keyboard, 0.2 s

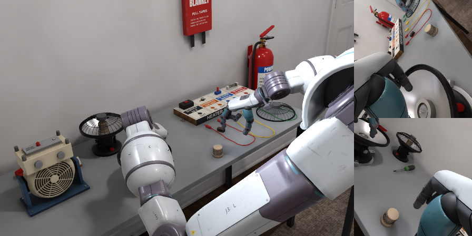R 191 735 1279, -13 98 12, -90 -17 41, 46, tips 21 13 153, 21 103 155, 8 54 93. L -146 732 1121, -34 90 26, -60 1 -80, 46, tips 21 -13 153, 21 -102 155, 9 -56 85. Base. Camera 1632, -3 47 88, 100 6 0

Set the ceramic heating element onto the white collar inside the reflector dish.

R> a25 f7 w3 k2 q7 l3 x1 thumb -1 -6 0 index -1 6 0 middle 0 0 1 L> d9 r27 s17 i1 q2 l1 middle 0 1 5
